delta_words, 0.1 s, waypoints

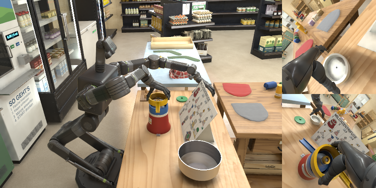R 80 698 1256, 0 100 0, 98 0 20, 96, tips 15 -21 118, 21 113 121, 4 111 123, -12 107 121, -28 102 104. L 449 849 1554, 0 100 0, -91 0 41, 96, tips 15 30 113, 21 -123 113, 4 -124 113, -13 -125 110, -29 -120 89. Base. Camera 922, -2 47 88, 100 4 0

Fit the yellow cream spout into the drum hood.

R right 0t499506502i499491503m501495501r501495501l500501500 L right 0t500500500i500499500m500499500r500500500l500500500 B500500500
